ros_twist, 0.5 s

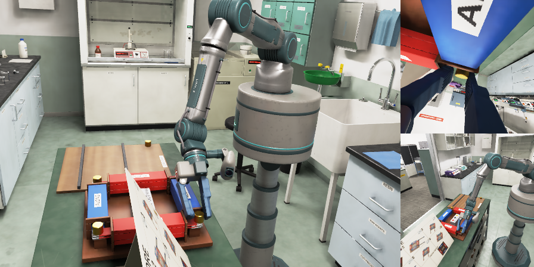R 226 673 966, -29 71 -64, -92 -38 0, 30. Base. Camera 172 1477 1492, 9 -93 -35, -99 -12 6

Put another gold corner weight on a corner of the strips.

twist: {linear: {x: 0.009, y: -0.005, z: 0.021}, angular: {x: 0.00, y: 0.00, z: 0.00}}
gripper: {position: 0.030}
cmd_vel: {linear: {x: 0.000, y: 0.000}, angular: {z: 0.000}}
